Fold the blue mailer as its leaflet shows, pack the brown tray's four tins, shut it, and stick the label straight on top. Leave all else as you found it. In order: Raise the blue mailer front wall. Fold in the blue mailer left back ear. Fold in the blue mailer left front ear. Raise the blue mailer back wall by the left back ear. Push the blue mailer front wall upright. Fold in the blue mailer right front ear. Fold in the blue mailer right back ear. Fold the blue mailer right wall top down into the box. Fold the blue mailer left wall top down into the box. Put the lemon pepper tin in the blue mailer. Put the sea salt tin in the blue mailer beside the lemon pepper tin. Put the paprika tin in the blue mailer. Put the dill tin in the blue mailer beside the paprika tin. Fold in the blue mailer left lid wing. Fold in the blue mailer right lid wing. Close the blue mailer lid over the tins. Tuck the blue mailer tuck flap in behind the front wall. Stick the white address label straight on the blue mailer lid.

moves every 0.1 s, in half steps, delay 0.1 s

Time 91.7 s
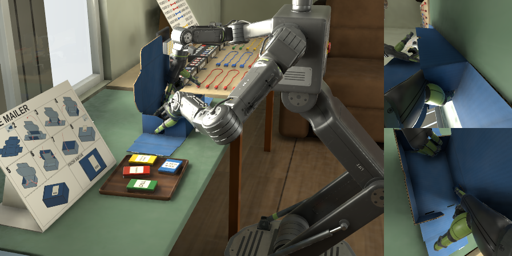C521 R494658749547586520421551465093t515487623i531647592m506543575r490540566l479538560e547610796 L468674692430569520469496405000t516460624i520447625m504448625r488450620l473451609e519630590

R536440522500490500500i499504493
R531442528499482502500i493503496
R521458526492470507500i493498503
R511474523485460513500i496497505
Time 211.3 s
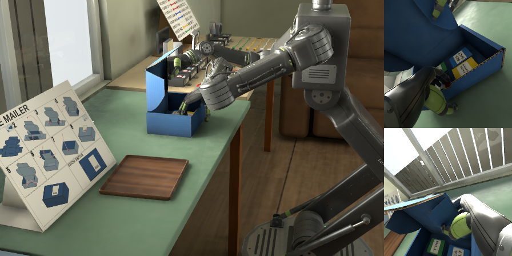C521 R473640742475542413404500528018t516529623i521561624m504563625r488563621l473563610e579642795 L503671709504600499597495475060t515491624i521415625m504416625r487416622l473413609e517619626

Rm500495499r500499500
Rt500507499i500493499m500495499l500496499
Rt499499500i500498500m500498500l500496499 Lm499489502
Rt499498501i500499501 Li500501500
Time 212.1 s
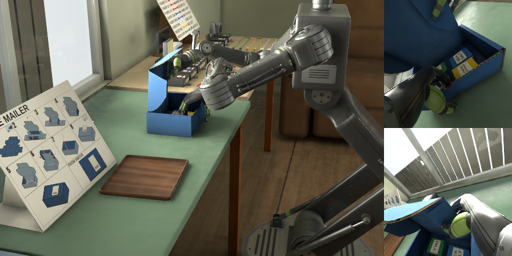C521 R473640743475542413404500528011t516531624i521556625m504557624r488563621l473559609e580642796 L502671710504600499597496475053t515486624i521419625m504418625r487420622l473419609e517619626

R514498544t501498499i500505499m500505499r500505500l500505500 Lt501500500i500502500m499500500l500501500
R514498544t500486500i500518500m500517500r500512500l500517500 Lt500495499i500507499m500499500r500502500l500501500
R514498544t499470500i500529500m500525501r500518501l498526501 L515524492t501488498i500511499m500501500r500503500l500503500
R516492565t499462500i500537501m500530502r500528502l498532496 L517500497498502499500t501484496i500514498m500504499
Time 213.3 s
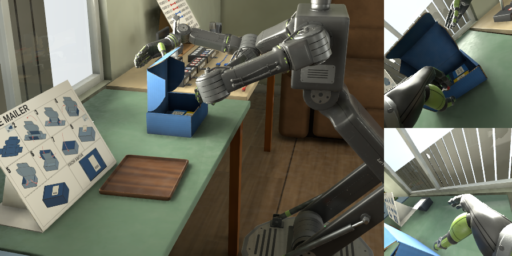C521 R456631767489548413401500513096t515488623i521606624m504606625r487607621l473601604e560623794 L515655717476597507592525469028t515474624i521431626m504431626r487430622l473428609e515617637

R480484384511498501500 L554530530510518525500e511524536
R486488418 L533542518514516527500
R495494464503500499500 L511552505515516529500
L498558495515514529500
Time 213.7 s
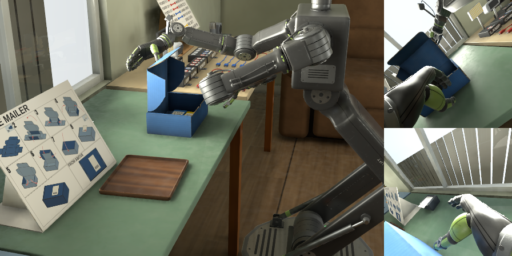C521 R452629745491554416401500511096t515488623i521606624m504606625r487607621l473601604e555623788 L526661724461590518581543461030t515476624i521431625m504431626r487430622l473428609e518623645

L496558494517514530500
L500540496512510521500
hold
hold
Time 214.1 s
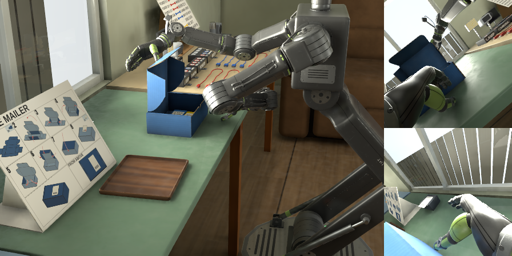C521 R452629745491554416401500511096t515488623i521606624m504606625r487607621l473601604e554623788 L525672724446578531567562460030t515476624i521431625m504431626r487430622l473428609e520629642

hold
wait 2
R502498496
R501498494 L503498499
hold
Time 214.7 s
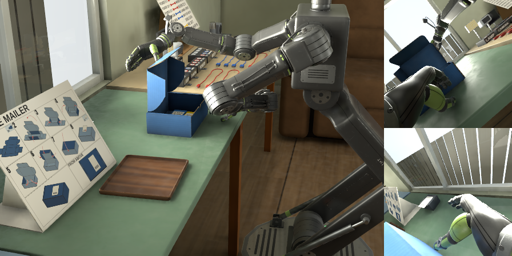C521 R452629745491554416401500511096t515488623i521606624m504606625r487607621l473601604e554623788 L525672724446578532567563460030t515476624i521431625m504431626r487430622l473428609e521629642

hold
hold
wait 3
R516498481512494494500 L488496503502502501500
R532498466522490486500 L474492508
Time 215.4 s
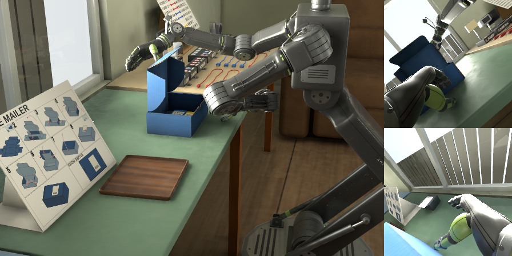C521 R452629744491554416401500511096t515488623i521606624m504606625r487607621l473601604e554623787 L525672724446578532567563460030t515476624i521431625m504431626r487430622l473428609e521629642

R537496460527490484500 L468490507503500504500
R535498464528490482500 L473492505
R532504469526490482500 L483494503
R530510474526492482500
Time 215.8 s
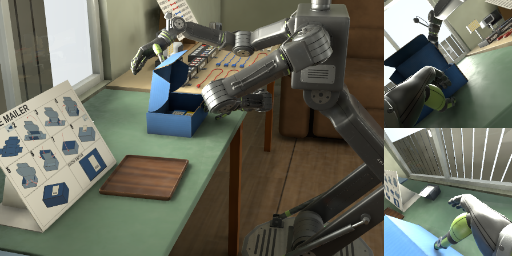C521 R459630738503569428401510505096t515489623i521606624m504606625r487607621l473602604e553618788 L519671726445577533565564460030t515476624i521431625m504431626r487431622l473428609e519627640

R528514478528492482500 Lm500499500
R526512479528492482500t501497499 Lr500498500
R524514483527492484500
R524518487527494484500 Lm500498500
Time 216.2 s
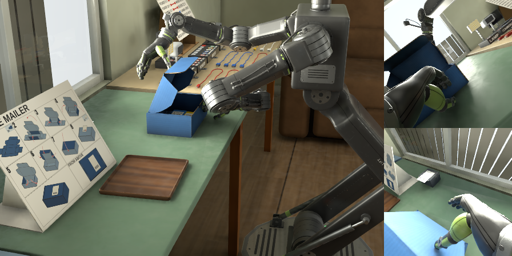C521 R465633734517581443403523502096t514490623i521606624m504606625r487607621l473602604e549613786 L518671726445577533565564460029t515476624i521431625m504432625r487432621l473428609e519626640

R524522487528494482500t501496498 Lr500497501
R524524487528494482500
R519524487527492484500 Lm500498500r500497501
R519526489526488483500t503498499 Lr500497500
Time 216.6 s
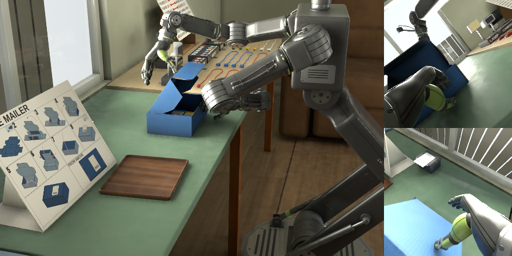C521 R470638732531587462406534503096t515489622i521606624m504606625r487607621l473602604e545608782 L518671726445577533565564460030t515476624i521431625m504431625r488431622l473428609e519626640

R516528490526488482500t504500500 Lm500498501
R516526490524490483500t503503501 L503496499
R511516492516494490500t502505502 L520488494494500488500
R505506498t500505502 L538478489488500479500
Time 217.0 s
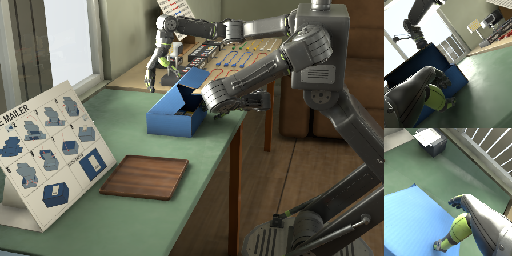C521 R474644731545587481411546503096t517488622i521606624m504606625r487607621l473602603e541605774 L518670726445576533565564460030t515476624i521431625m504430625r488430621l473428609e519626640

R503510504505496494500 L544472488485498475500m500501500r500501500e493486506
R503522504508494488500t499504501 L539466488485494475500e494488513
R501528503510494485500t498502500 L530458488487488476500r500502500e496492518
R500528504510494483500t497502500 L523454489489484477500e500498524
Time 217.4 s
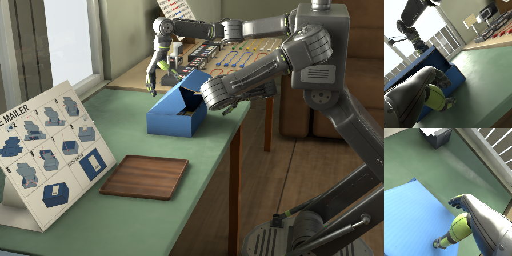C521 R475647732551585488415552503096t518491623i521606624m504606625r487607621l472602603e539604770 L526665723458587524576549457030t515476624i521431625m504430626r488429622l473428609e518624641

R504526506510492483500 L515450492491480478500e501498527
R506522510510492485500 L513450495492480480500e496486536
R507512508506496492500t498502500 L512454497493482483500e472418553
L511458496492482485500e463382555
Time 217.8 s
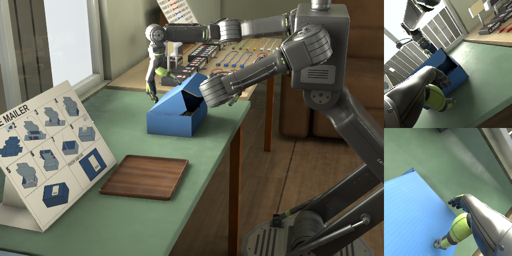C521 R475652733563578496422563503096t517490623i521606624m504606625r487607621l472603603e536601759 L530656721471595513588532465030t515476624i521431625m504430626r488430622l473428609e518623647

Rt497502500 L507464494493484488500e477408538
L504482495e492464512
Le497490501
hold
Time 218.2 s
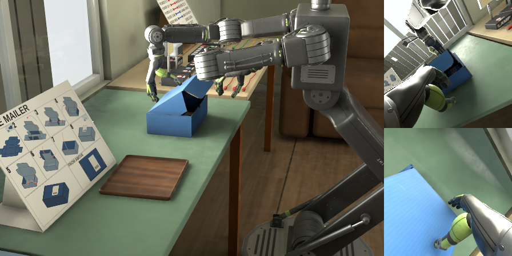C521 R476653734564577497423564503096t516491623i521606624m504606625r487607621l472603603e536601758 L532649720478597507593523473030t515476624i521431625m504430626r488430622l473428609e513606655

hold
R502498501
hold
L504498502
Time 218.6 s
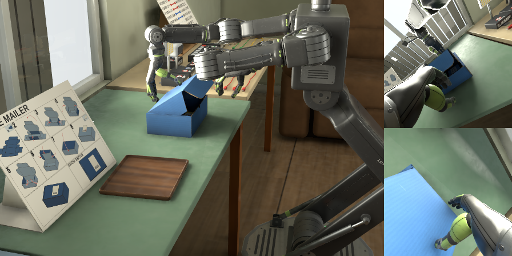C521 R476653734564577497423564503096t515491622i521606624m504606625r487607621l472603603e536601758 L532649719478597507593523473030t515476624i521431625m504430626r488430622l473428609e513605655

Rt500501500
hold
hold
R503498499500500500500
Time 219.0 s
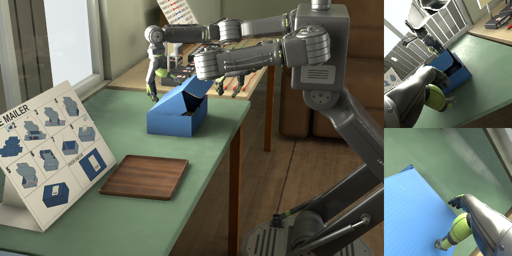C521 R476653734564577497423564503096t515491622i521606624m504606625r487607621l472603603e536601758 L532649720478597507593523473030t515476624i521431625m504430626r488430622l473428609e513606656

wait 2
Rt501501500
hold
Rt501501501
hold
Rt502501501
hold
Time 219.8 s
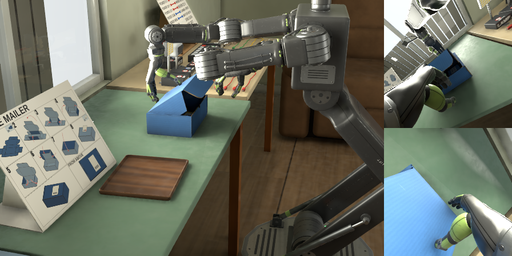C521 R475653734564577497423564503096t515491623i521606624m504606625r487607621l472603603e536601758 L532649720478597506593523473030t515476624i521431625m504430626r488430622l473428609e513606655

hold
hold
R503500499
hold
Rt502501500
hold
hold
Rt502502501
hold
hold
hold
Rt502501500
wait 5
R504498497 L477510502504502511500
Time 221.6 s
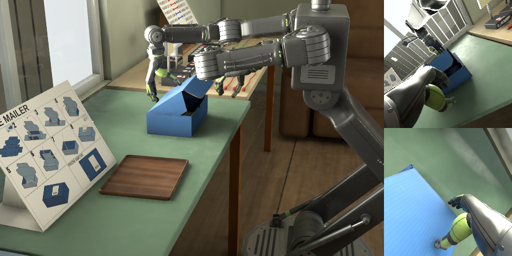C521 R475653734564577497423564503096t516491623i521606624m504606625r487607621l472603603e536601758 L532649720478597506593523473030t515476624i521431625m504430626r488430622l473428609e513606655

R504498497499502502500e498494504 L457520506506502520500
R502498496e499494502 L460516505505500518500
Re498496499 L476506504504500511500m500499500
L482504505502500505500
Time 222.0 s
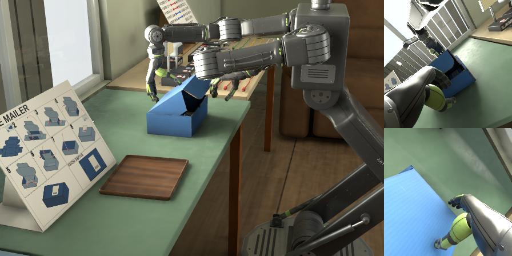C521 R475652734564577497423564503096t515491623i521606624m504606625r487607621l472603603e536600758 L525652721469594509590533472029t515476624i521431625m504433625r488430622l473428609e512605654

L482502505502500505500m500496500
R505502498t503501500 L482504505m500495500
R505502498501500503500 L482508505501500503500
L482510505m499494501
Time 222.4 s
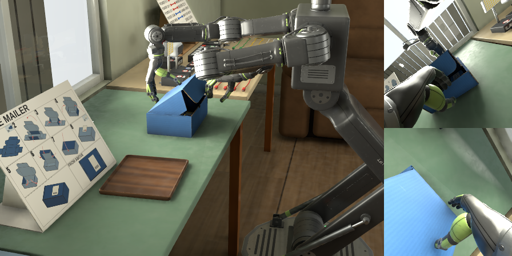C521 R475653733564577496423564503096t515491623i521606624m504606625r487607621l472603603e536600758 L522654722465593510589536473028t515476624i521431625m504434624r488430622l473428609e512605653

R505502498503502504500t504501500 L482508505501500503500m499494502
R505502498502502505500 L482506505503500504500m499494502
L482504505503500504500m500495502
R503500499500500504500t503501501 L482502505500500504500e498492499
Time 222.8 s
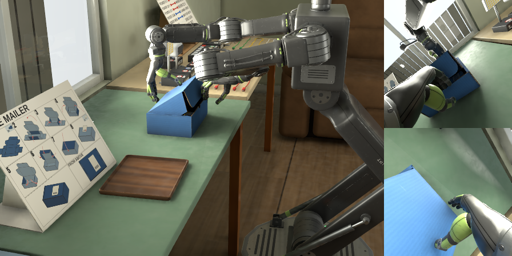C521 R476653733563578497422563504096t516491622i521606624m504606625r487607621l472603603e536601760 L518656723463592511588538473030t515476624i521431625m504431625r488430622l473428609e512605651

R505502498499500506500 L483500503500500504500e499490502
R505502498501500507500 L490498502
L497498501
R507504499502500510500 L500496500502500501500
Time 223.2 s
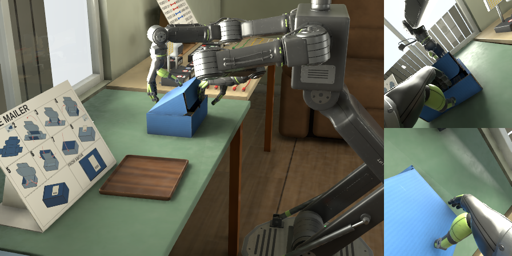C521 R476653733560580497420560504096t516491623i521606624m504606625r487607621l472603603e537602763 L514657724461591512587541473030t515476624i521431625m504431626r488430622l473428609e512604651

R510506498502500514500 L503496499
R512506499501502516500 L504496500501500503500
R511506501500502518500 Lm500495500
R511508501500500518500 L503496499
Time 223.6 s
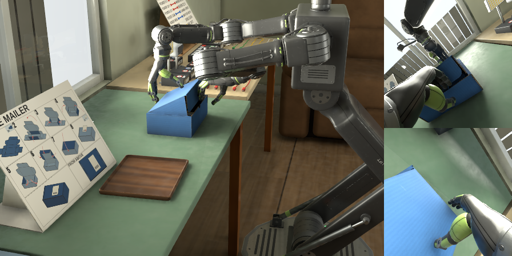C521 R477654733554584498416554504096t516491623i521606624m504606625r487607621l472603603e539604769 L514656724460591512587542473030t515476624i521431625m504431626r488430622l473428609e512604651

R512508499501500516500t501501500 L504494497
R511510496500500513500 L508484497499500497500
R510512498501500512500 L515472496498500495500
R509510500501500512500t500500499 L524468491496500489500m500492502
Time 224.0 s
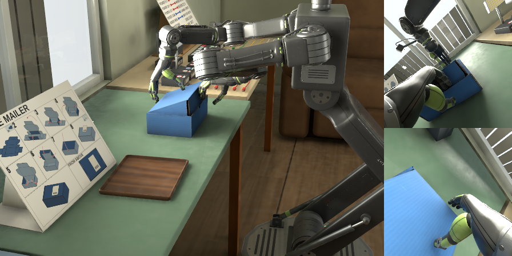C521 R478655733545589497411545504096t517492623i521606624m504606625r487607621l472603603e542607775 L516655724460591512587541473029t515476624i521431625m504433624r488430622l473428609e512604652

R507506499500500513500t499500500 L531470490495500487500
R507504499501500516500 L531476490496500489500m500501500
R509506500501500516500 L526484492497500492500m500505499e498492504
R508506502501500516500 L521488492497500492500
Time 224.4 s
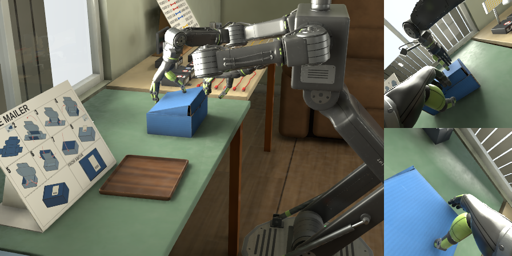C521 R478656733537593498407537505096t517492623i521606624m504606625r487607621l472603603e544609780 L521650722467594510590534472033t515476624i521431625m504426626r488430622l473428609e512603652

R506506501501500516500t499500500 L520486494497500492500
R506508501502500514500t498500500 L520486494497500492500
R506508501500500513500 L520488494499500493500
R504504500500500509500 L513492495500500496500
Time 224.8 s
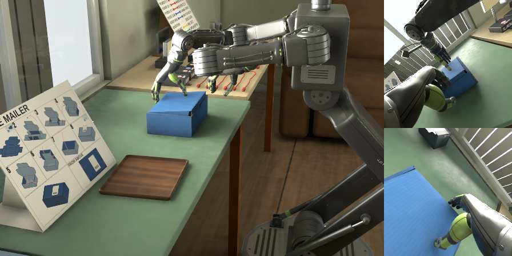C521 R479658733526596499404527505096t517492623i521606624m504606625r487607621l472603603e547612784 L526647721473596508592528472030t515476624i521431625m504430625r488430622l473428609e512602652

hold
hold
hold
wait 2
R504502500
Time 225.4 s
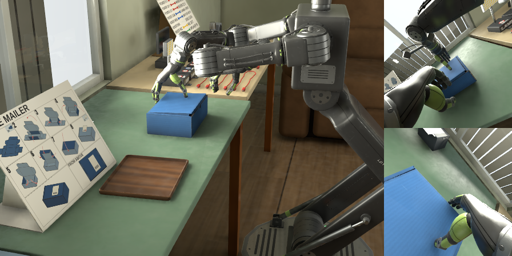C521 R479658733523597498403523505096t516492623i521606624m504606625r487607621l472603603e548613785 L527647720475596508592526472030t515476624i521431625m504430625r488430622l473428609e512602652

R504504500t498500499
R504506500
R504506502t498500500
R502506501
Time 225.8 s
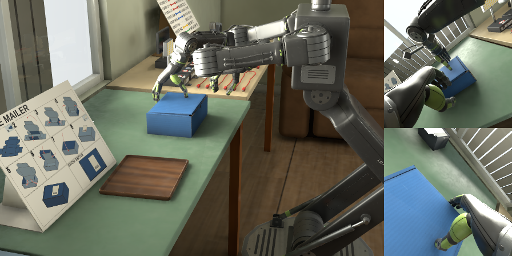C521 R480659733523597498403523505096t516492622i521606624m504606625r487607621l472603603e548613785 L527647720475596508592526472030t515476624i521431625m504430625r488430622l473428609e512602652

R503504499
R503502499
hold
hold
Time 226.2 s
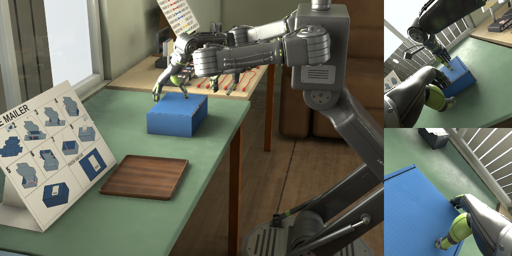C521 R480660733523597499403523505096t515492622i521606624m504606625r487607621l472603603e548613785 L527647720475596508592526472030t515476624i521431625m504430625r488430622l473428609e512602652

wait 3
Rt500501500
Rt500501500
Rt500501500
Rt500500501
Rt500500501
R502500501501500503500t500501500
Rt500500499
R503500499
hold
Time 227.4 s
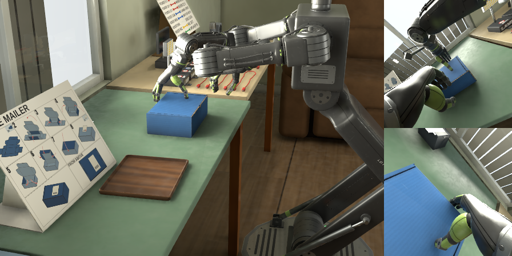C521 R480660733523597499403523505096t516492622i521606624m504606625r487607621l472603603e548614785 L527647720475596508592526472030t515476624i521431625m504430625r488430622l473428609e512602652

hold
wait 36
R507454503499494502500t499504503i500497501m500497500r500497500l500498501 L457486469499500497500
R516414512498484504500t499520503i500483501m500488500r500487500l500490505 L414472439498500495500e488460377
R532418526497468507500t500517502m500488500r500487500l500490505 L394466425498500495500e496448354
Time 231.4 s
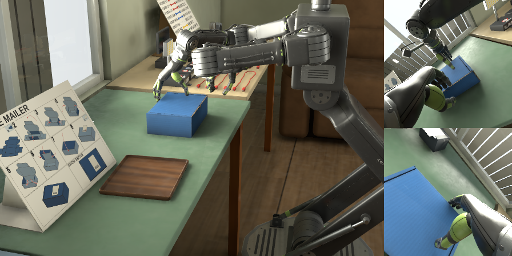C521 R481654734522598499402522502096t515493624i521603625m504604625r487605621l473601604e549612786 L521645716476597507593525472030t515476624i521431625m504430625r488430622l473428609e511601648

R548448538498452510500t500510499i500487500m500488500r500487500l500489504 L393468427500500496500e512456359
R558470550496446514500t500505499i500487500m500488500r500487500l500489502 L388474433e523470376
R559476553494444513500t500510499i500487500m500488500r500487500l500487501 L385480443e528482400
R559480553494444513500t500512500i500487500m500488500r500488500l500489500 L380490450501500503500e527492424
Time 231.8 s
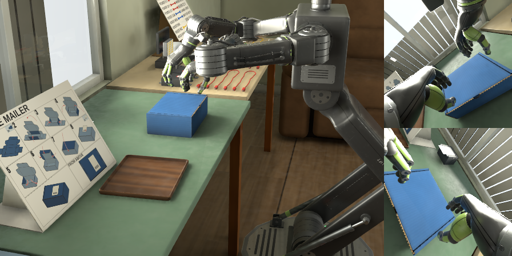C521 R490644743513599503406513468060t515510624i521582625m504587625r487586621l473585610e558608800 L497639701479598507593522472030t515476624i521431625m504430625r488430622l473428609e513592619

R557480552494444513500t500511500i500490500m500488500r500488500l500490500 L377496455502500505500e522494444
R557482552494444513500t500508500i500495500m500488500r500490500l500496500 L377500457501500507500e517498459
R555484548494448513500t500502500i500497500m500495500r500495500l500496500 L377500457501500507500e511500477
R535486530497466507500t500502500m500496500r500497500 L377498457501500507500e507500486
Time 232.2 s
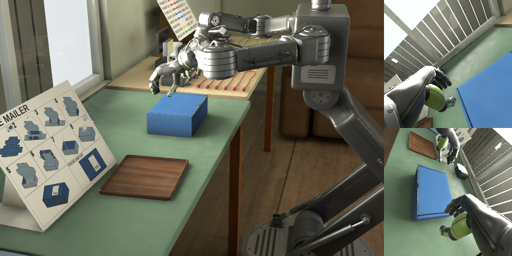C521 R502640754502600502426503433034t515523624i521571625m504572625r487572621l473574609e574608813 L470639692476597507593525471030t515476624i521431625m504430625r488430622l473428609e518590606

R513494510t500502500i500497500m500499500 L377500457502500505500e501502498
Rt500502500i500499500m500498500 L377500457504500506500e497504507
Rt500506499i500497500m500498500 L377502457504500506500e491504518
Rt500500501i500501500m500499500 L383508449502500505500
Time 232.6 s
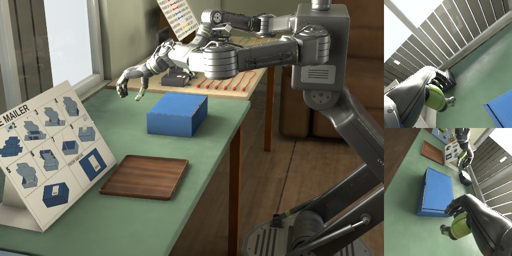C521 R504639757500600501434501425030t515525624i521569625m504570625r488570621l473572609e579607816 L443639683473596509592529472030t515476624i521431625m504430625r488430622l473428609e518590604

Rt500499500 L391516440500500504500
L404526423
L420532418
L453524445501498503500
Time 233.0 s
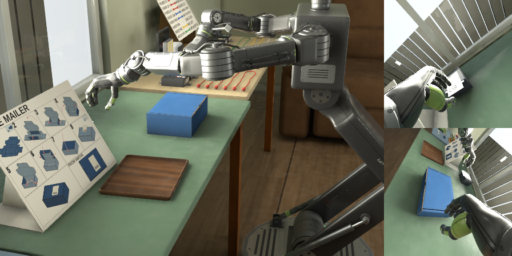C521 R504639757500600501433501425030t515525624i521569625m504569625r488570621l473572609e579607816 L420643668471595509591530472030t515476624i521431625m504430625r488430622l473428609e516592609

L488510483
hold
hold
hold
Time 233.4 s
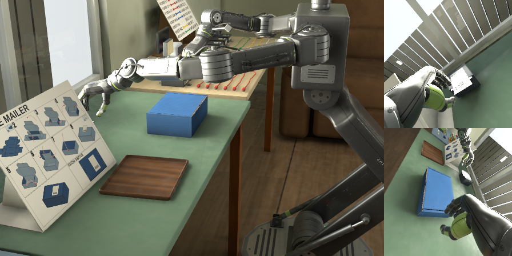C521 R504639756500600501433501425030t515525624i521569625m504569625r488570621l473572609e579607816 L416645663470595509591532472030t515476624i521431625m504430625r488430622l473428609e516594610

hold
L504502502
hold
hold
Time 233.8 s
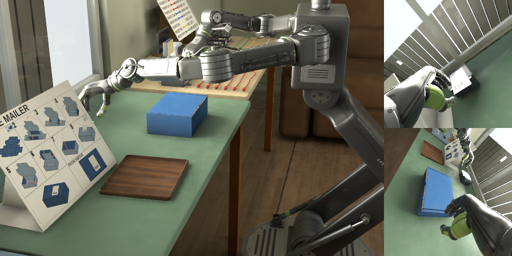C521 R504639756500600501433501425030t515525624i521569625m504569625r488570621l473572609e579607816 L416645664470595509591531472030t515476624i521431625m504430625r488430622l473428609e516594610

hold
L505506503506496512500
L511514505513490524500
L513520506517488530500
L511520505517490535500
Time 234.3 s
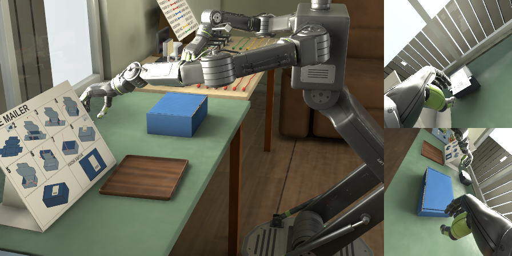C521 R504639757500600501433501425030t515525624i521569625m504569625r488570621l473572609e579607816 L417647664462592512589540477030t515476624i521431625m504430625r488430622l473428609e517598607

L511522505518490537500
L511524505516492536500
L508526506514494536500
L507526508513496533500
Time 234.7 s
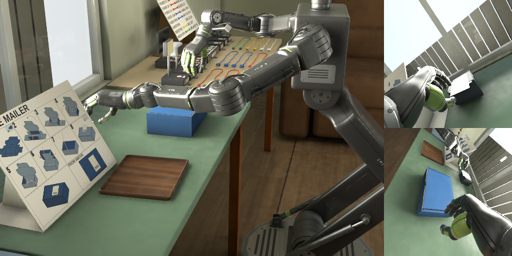C521 R504639756500600501433501425030t515525624i521569625m504569625r488570621l473572609e579607816 L418651666439577519577563489030t515476624i521431625m504430625r488430622l473428609e524618605

L507528503513498533500e536584535
L506530501511498532500e528568538
L507532503510498529500e519550540
L506528507509498527500e506528538
